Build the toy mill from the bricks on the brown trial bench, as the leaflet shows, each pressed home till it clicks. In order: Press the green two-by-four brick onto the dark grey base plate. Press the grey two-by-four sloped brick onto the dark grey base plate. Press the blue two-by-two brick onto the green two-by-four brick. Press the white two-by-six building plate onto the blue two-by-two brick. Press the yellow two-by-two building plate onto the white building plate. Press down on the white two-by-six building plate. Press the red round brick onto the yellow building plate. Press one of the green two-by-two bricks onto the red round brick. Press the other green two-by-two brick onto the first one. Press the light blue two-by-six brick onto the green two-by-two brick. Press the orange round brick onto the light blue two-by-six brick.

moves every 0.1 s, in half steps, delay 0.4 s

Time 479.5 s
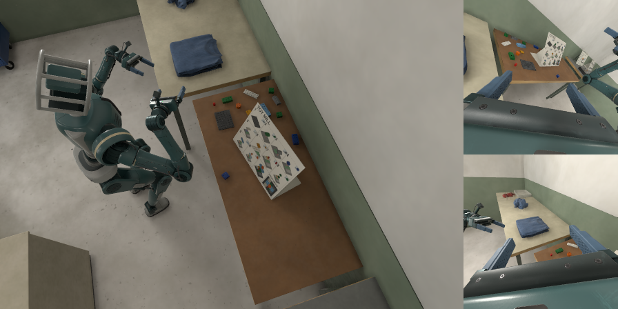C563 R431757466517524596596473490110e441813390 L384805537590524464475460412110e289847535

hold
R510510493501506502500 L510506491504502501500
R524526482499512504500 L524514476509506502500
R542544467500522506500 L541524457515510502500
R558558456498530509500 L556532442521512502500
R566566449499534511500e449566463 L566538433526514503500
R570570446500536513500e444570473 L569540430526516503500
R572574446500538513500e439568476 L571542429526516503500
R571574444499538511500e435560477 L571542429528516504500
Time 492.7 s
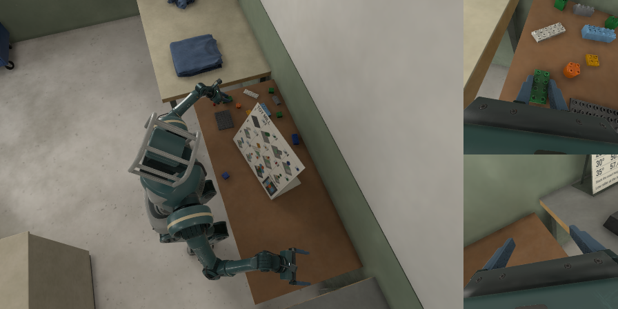C563 R579826283587548493492500400110e477851286 L491868534566571523532500405030e401844471

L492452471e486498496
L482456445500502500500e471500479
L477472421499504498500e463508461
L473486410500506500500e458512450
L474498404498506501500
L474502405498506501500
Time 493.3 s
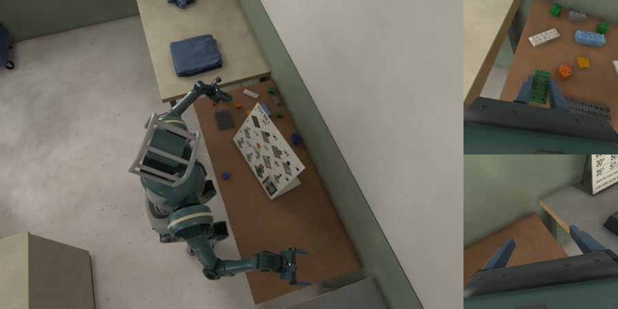C563 R579826283587548493492500400110e477851286 L490860531567571523532500405031e400844471

L475510409
L476514418500504500500
L485522442
L493526469
L497520488500502500500
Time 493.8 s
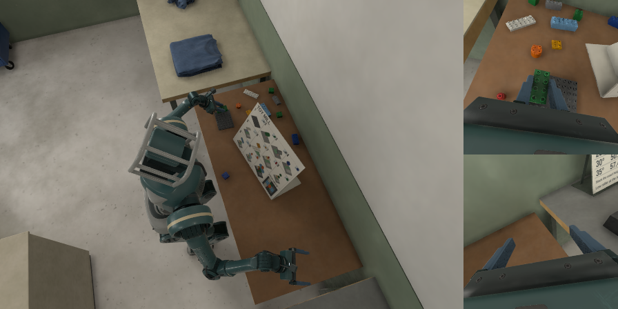C563 R579826283587548493492500400110e477851286 L483858507568571520528500404030e390847458

hold
L500502500
hold
hold
hold
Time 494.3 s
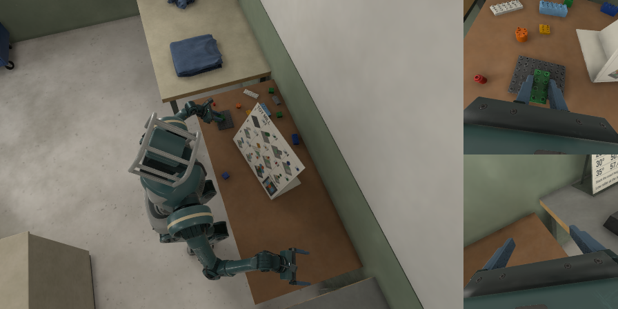C563 R579826283587548493492500400110e477851286 L480863497568571519526500403030e384847446

L514504504
L527506507
L534508509
L529506508
L518504505
hold
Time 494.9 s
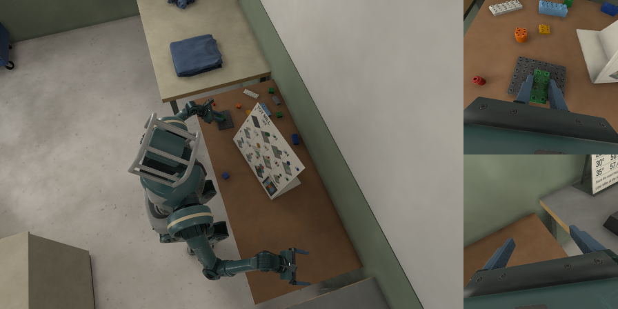C563 R579826283587548493492500400110e477851286 L482863497568571519526500403030e385848447

hold
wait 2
L500504500
L500508500
L500510500
L500510500
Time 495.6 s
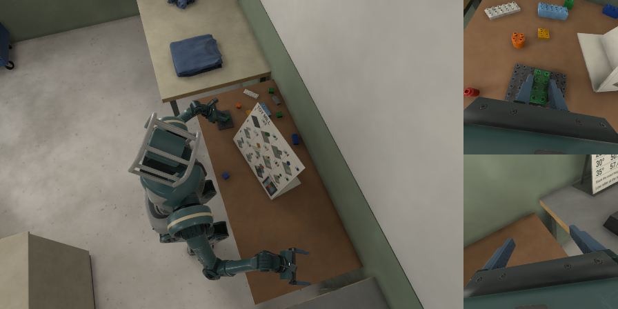C563 R579826283587548493492500400110e477851286 L487864498568571519526500403030e389849450

L500512500
L500516500
L500520500
L500524500
L500528500
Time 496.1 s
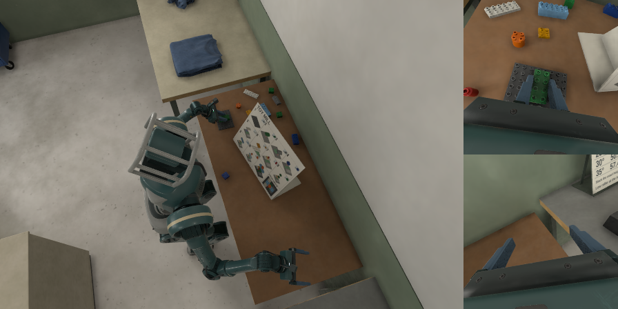C563 R579826283587548493492500400110e477851286 L487865498568571519526501403030e389849449

L500532500
L500528500496500507500
L498528501495500510500
L500528500497500503500
L500526500499500496500
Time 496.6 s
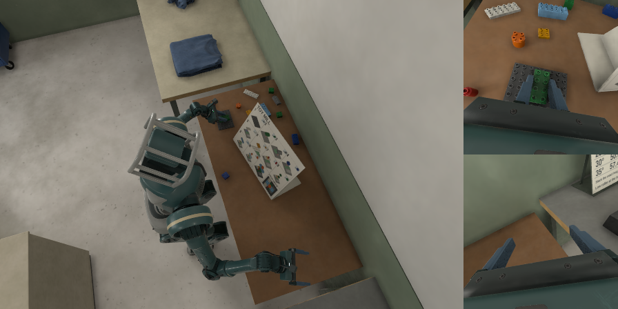C563 R579826283587548494492500400110e477851286 L487866498569569520526501403030e389850448

hold
L498524501497500505500
L500514500496500507500
L500506500
L500504500
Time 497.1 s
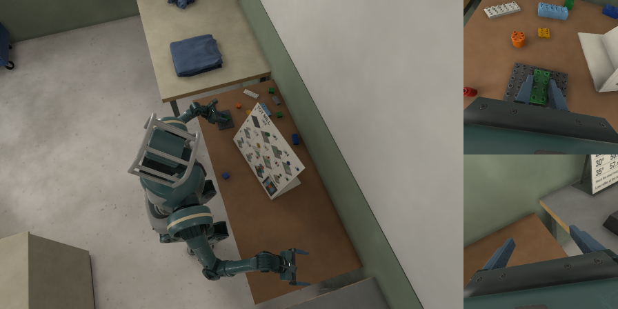C563 R579826283587548494492500400110e477851286 L487866498570568519526501403031e389850448

L500502500497500505500
hold
hold
L500502500499500502511
L500500500
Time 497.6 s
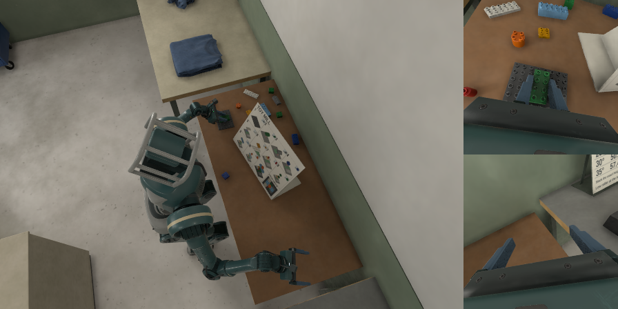C563 R579826283587548493492500400110e477852286 L487866498569570519526500403030e389850449

L500498500
hold
hold
hold
hold
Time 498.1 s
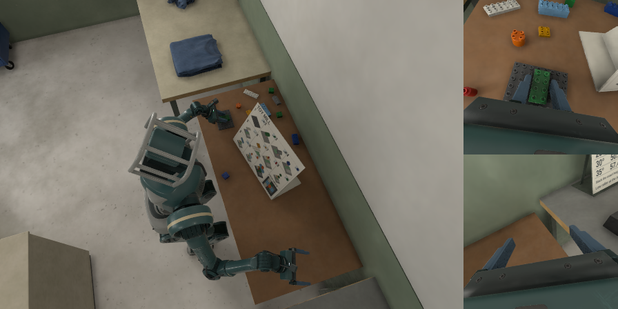C563 R579826283587548493492500400110e477851286 L487866499568571519526500403041e389849450

hold
L500478500
L505454503500500500506
L531444512500498500500e539502541
L559450524500496500514e567506557
L584464536500494500500e586504566
L595476541500492500507e595500566
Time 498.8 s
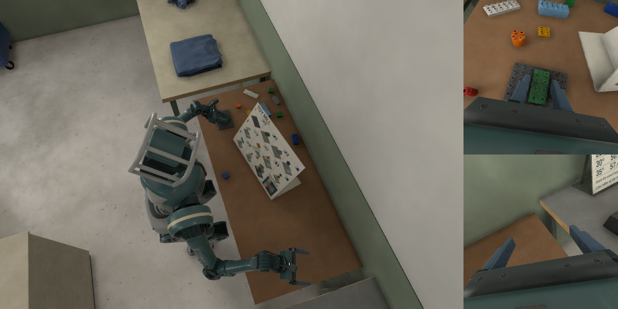C563 R579826283587548493492500400110e477851286 L487864498568571518526500403041e389849450

L602484543500492500500e598496557
L602488543499492498507e600490548
L602492543499492498500e598486536
L602494543500494500506e600482529
L604500542500494500500e600480521
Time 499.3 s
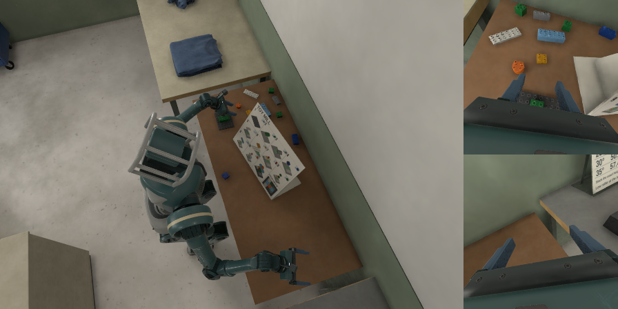C563 R579826283587548493492500400110e477851286 L503853505567571521530500405063e406850465

L604504542499492498506e598476513
L604510542501492498500e598472507
L604512542502492499503e591460513
L603518536500494500500e578446525
L592518537500494500500e567438530
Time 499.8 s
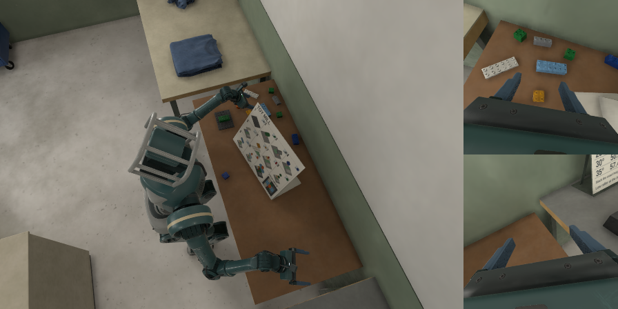C563 R579826283587548493492500400110e477851286 L529851517566571525536500407076e432846474

L567524530e553454516
L546528520
L523522508499500498500
hold
hold
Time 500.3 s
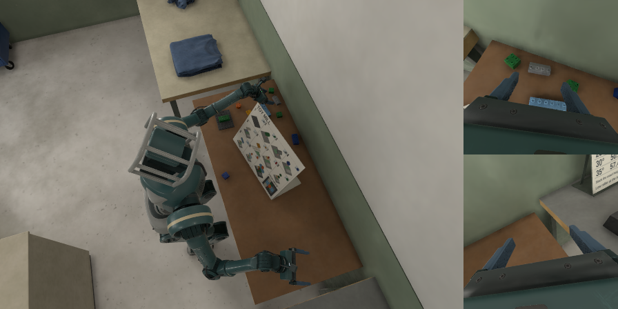C563 R579826283587548493492500400110e477851286 L555854527564571529542500409085e455834480

L499502498
hold
hold
hold
L510514505500498500500e507490504
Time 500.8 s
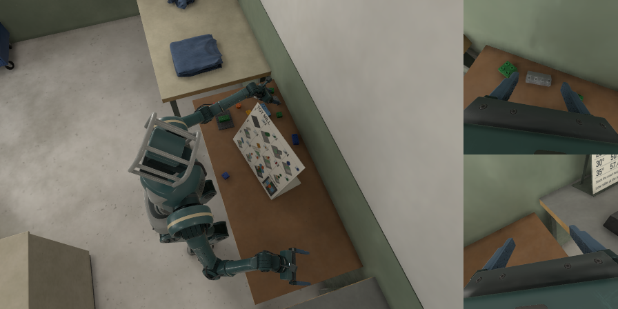C563 R579826283587548493492500400110e477851286 L561858530564571530543500410085e460830479

L518526511e516482506
L523534516502498501500e527478498
L525536514e535478492
L524534510500498500500e533478492
L519526507e527478498
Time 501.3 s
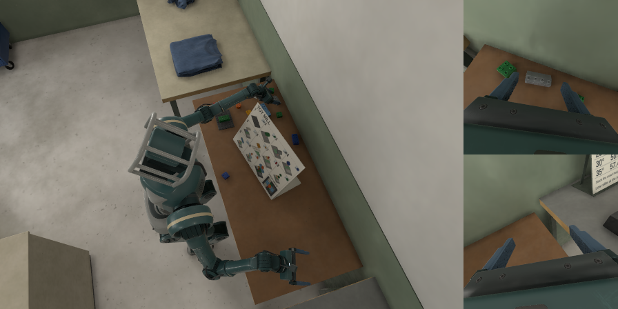C563 R579826283587548493492500400110e477851286 L563860530564571530543500410085e460830480

L510514505
hold
hold
L500500500500500500460
L501500502500500500460
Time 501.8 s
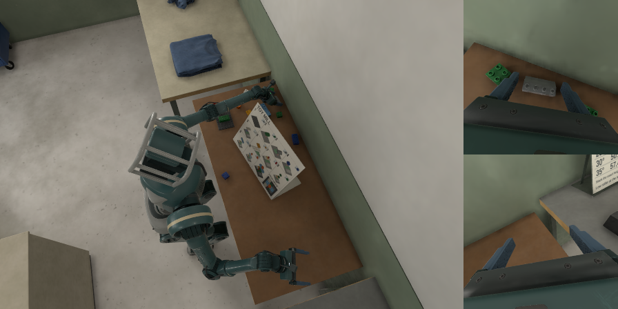C563 R579826283587548493492500400110e477851286 L568868534563571532544500410085e468824479

L500500500500500500460
L500500500500500500460
L500500500500500500460
L500500500500500500490
L500500500500500500490
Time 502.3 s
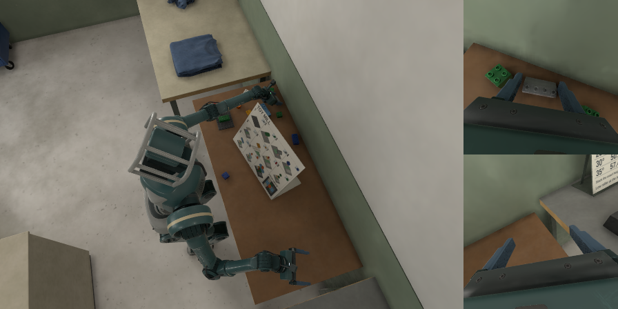C563 R579826283587548493492500400110e477851286 L568868534563571532544500410067e469823479

L500500500500500500490
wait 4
L498476499500502500500
L493454498500506500500
L474448489500516500500
L455460476500530500500
L443472469500538500500
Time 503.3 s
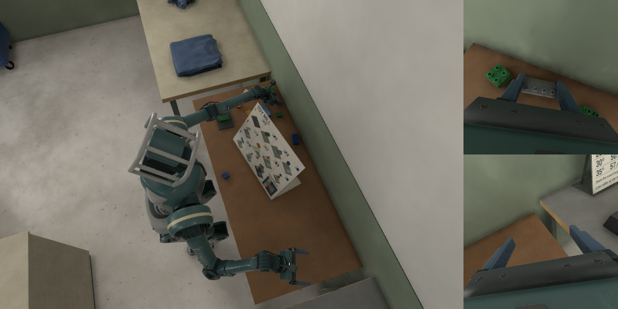C563 R579826283587548493492500400110e477851286 L568868534563571531544500410063e469823479

L440480468500542500500
L438484466500542500500
L438486466500542500500
L438488466498542501500
L438488468498542501500
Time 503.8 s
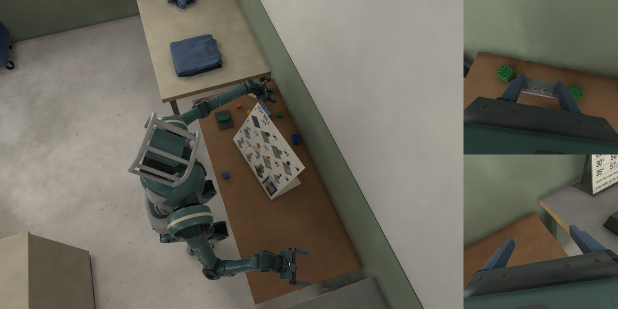C563 R579826283587548493492500400110e477851286 L559857529568571518524501403063e456826485

L437488469500540500500
L435490469500540500500e453500510
L435494469500542500500
L437496469498542501500
L435496469498540501500
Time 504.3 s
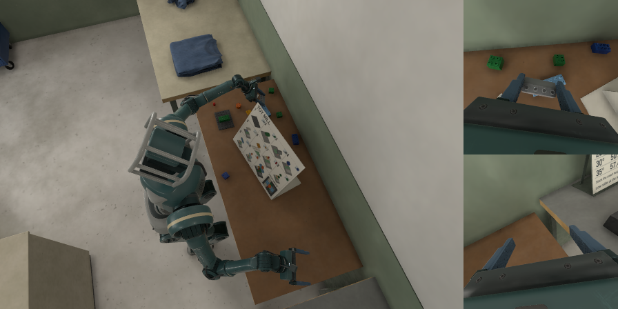C563 R579826283587548493492500400110e477851286 L543853521570571492488500401063e440826491

L434498467500540500500
L435500469500540500500
L435500469500540500500
L433502472498540501500
L433504472498540501500
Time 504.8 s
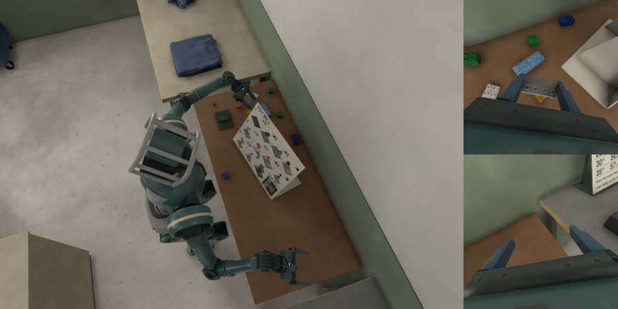C563 R579826283587548493492500400110e477851286 L526852512563571468454500411063e428825494

L433506472500540500500
L433506470500540500500e477496500
L433506472500540500500e479498498
L434508474500540500500
L434508474500538500500
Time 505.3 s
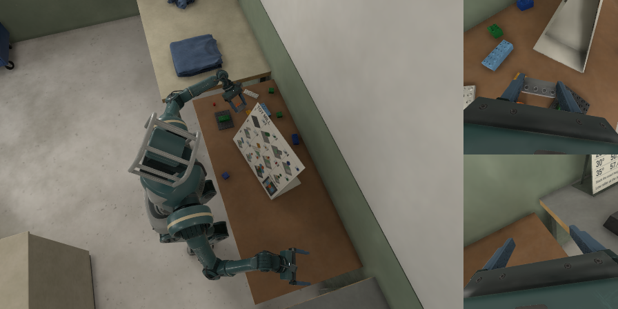C563 R579826283587548493492500400110e477851286 L509852505547571448426500433063e420822495

L436512475498536501500
L453520481498528501500
L470526490501518502500
L486520496
hold
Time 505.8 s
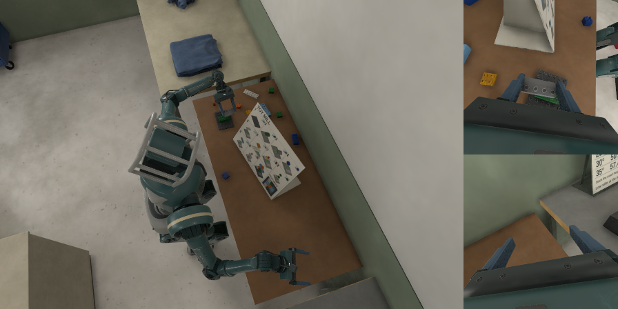C563 R579826283587548493492500400110e477851286 L492854497527571435407501463063e413821495

L500502500500500500500
hold
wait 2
L503500482
L507500467
L509500460
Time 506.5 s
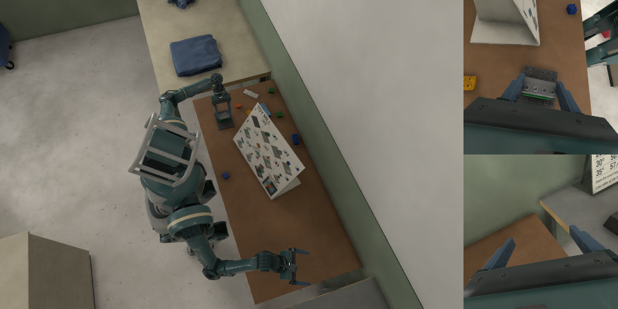C563 R579826283587548493492500400110e477851286 L486858495519571432404500473063e411821495

L509502466
L504516480
L502528493
L499530502
L499524504
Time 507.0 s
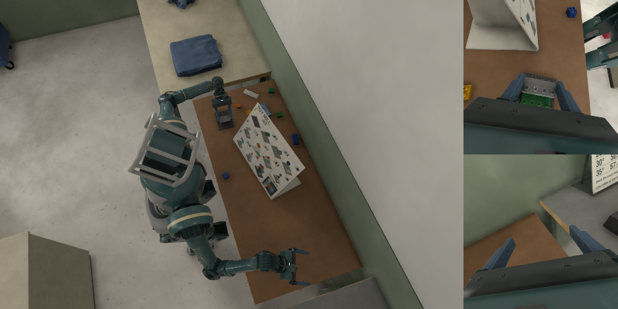C563 R579826283587548493492500400110e477851286 L488858489519571432404500473063e410822494

L499514504
hold
L500500500
hold
hold
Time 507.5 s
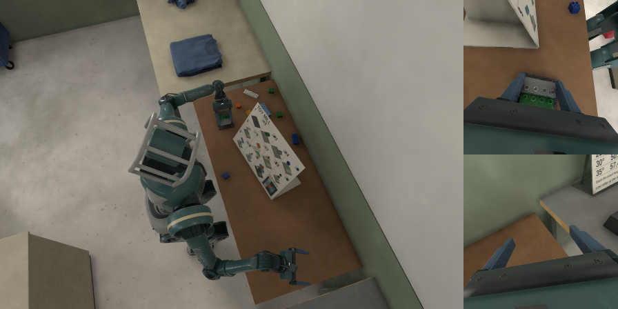C563 R579826283587548493492500400110e477851286 L488864488519571432404500473063e410824493

hold
L501500502
L501502502
L501504502
L500506500
L500508500
L500510500
L500514500
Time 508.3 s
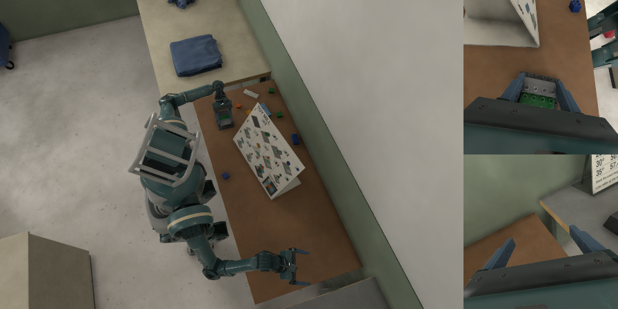C563 R579826283587548493492500400110e477851286 L488865488519571432404500473063e410824493

L500518500
L498522501
L498526501
L498530501
L498532501
